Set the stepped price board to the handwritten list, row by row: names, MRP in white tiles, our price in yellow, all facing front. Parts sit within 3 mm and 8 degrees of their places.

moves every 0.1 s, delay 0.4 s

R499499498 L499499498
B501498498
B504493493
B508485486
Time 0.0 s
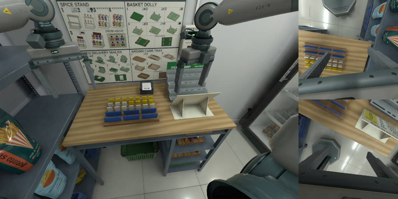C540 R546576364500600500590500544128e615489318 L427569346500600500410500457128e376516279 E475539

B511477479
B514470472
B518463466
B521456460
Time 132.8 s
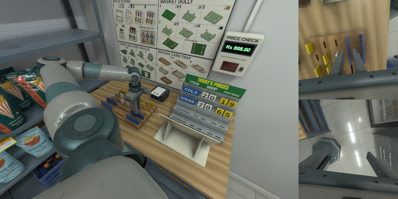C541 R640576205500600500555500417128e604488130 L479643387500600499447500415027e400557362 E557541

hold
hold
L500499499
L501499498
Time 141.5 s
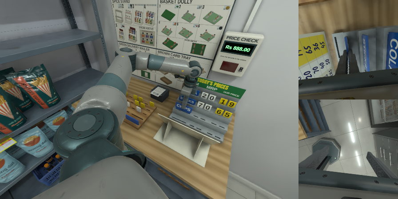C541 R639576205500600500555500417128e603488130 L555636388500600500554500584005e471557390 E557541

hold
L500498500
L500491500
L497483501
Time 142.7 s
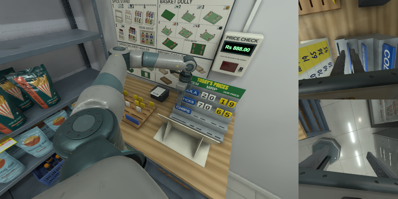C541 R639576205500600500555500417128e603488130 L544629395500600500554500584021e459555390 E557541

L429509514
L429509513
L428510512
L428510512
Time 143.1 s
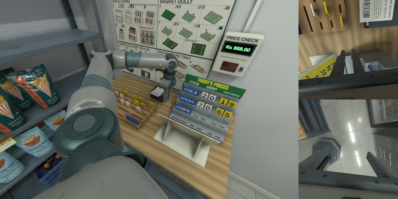C541 R639576205500600500555500417128e603488130 L522631402501600500554500584024e439556385 E557541

L429510512e450501471
Re501502502 L429510511500500500503e452503470
L429510511e456503469
L430510511e458502468
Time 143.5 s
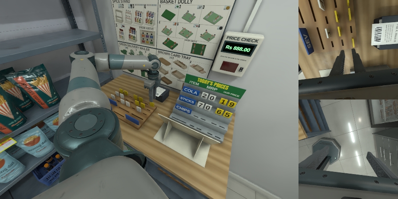C541 R640576205500600500555500417128e603488130 L499634406500600500554500584024e420556377 E557541

L433512511e465502471
L440513510
L456513507
L471512504
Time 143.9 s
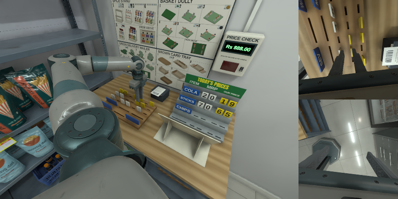C541 R640575205500600500555500417128e604488130 L476638410500600500554500584027e405556366 E557541

L485508501
hold
hold
hold
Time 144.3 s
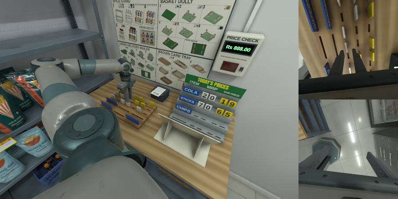C541 R640575205500600500555500417128e604488130 L461642413500600500554500584027e397556359 E557541

hold
L500506499
L500514499
L500520499
L499520499
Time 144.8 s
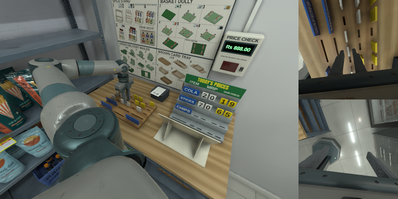C541 R640575205500600500555500417128e604488130 L459643413500600500554500584027e396556359 E557541

L500513499
hold
L500501499
L499500499500499500473
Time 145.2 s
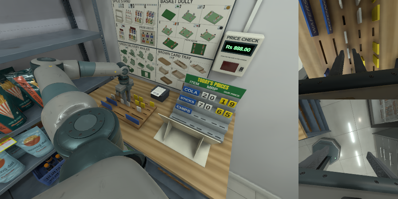C541 R640575205500600500555500417128e604488130 L459649413500600500554500584027e397556360 E557541

hold
L500499499
hold
L500497498
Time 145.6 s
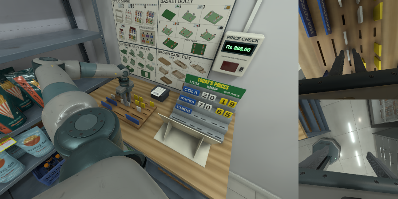C541 R640575205500600500555500417128e604488130 L459651413500600500553500585026e398556360 E557541

L500490498
L500481498
L502468498e496501496
L506459497500501500500e496502496
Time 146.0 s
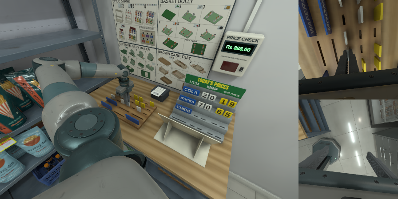C541 R640575205500600500555500417128e604488130 L459651413500600500553500585005e398556360 E557541

L510460496500506500500
L513468494500511500500
L517478493500517500500
L520483492500521500500
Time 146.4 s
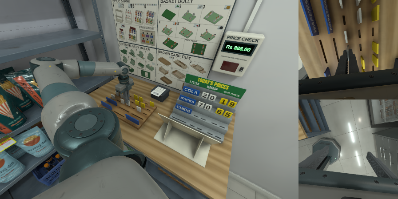C541 R640575205500600500555500417128e604488130 L460643413500600500553500585005e396556359 E557541

L523486491500524500500
L526487490500524500500
L530488489500525500500
L533489488500524500500
